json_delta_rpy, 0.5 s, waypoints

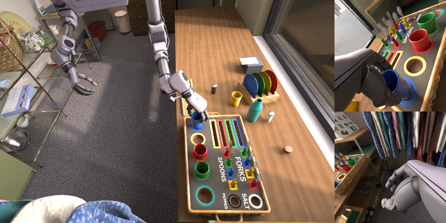R 177 -156 273, 9 72 -69, 96 -25 -14, 26, tips 15 26 125, 22 67 125, 5 67 125, -13 68 122, -33 68 109. L 395 347 140, 0 4 -100, -72 -69 -3, 51, tips 15 -12 124, 23 -77 125, 5 -79 125, -12 -42 56, -28 -40 51. Base. Camera 916 177 851, -64 3 -77, 16 98 -9

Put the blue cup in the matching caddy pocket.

{"right": {"position": {"x": 0.0, "y": 0.1, "z": 0.0}, "thumb": {"thumb_x": 0.1, "thumb_y": -0.4, "thumb_z": 0.0}, "index": {"index_x": 0.0, "index_y": -0.2, "index_z": 0.2}, "middle": {"middle_x": 0.0, "middle_y": 0.3, "middle_z": 0.0}, "ring": {"ring_x": -0.4, "ring_y": -0.1, "ring_z": 0.0}, "little": {"little_x": 0.1, "little_y": 0.1, "little_z": 0.0}}, "left": {"position": {"x": -0.1, "y": 0.0, "z": -29.1}, "rotation": {"roll": 0.0, "pitch": -0.1, "yaw": 0.0}, "grip": 0.37, "thumb": {"thumb_x": 0.9, "thumb_y": -14.8, "thumb_z": -1.3}, "index": {"index_x": -0.9, "index_y": 8.3, "index_z": -1.1}, "middle": {"middle_x": 0.0, "middle_y": 7.5, "middle_z": -1.4}, "ring": {"ring_x": 0.1, "ring_y": 0.0, "ring_z": -0.1}, "little": {"little_x": 0.2, "little_y": -0.1, "little_z": -0.1}}, "base": {"forward": -0.1, "left": 0.1, "turn_left": 0.0}}
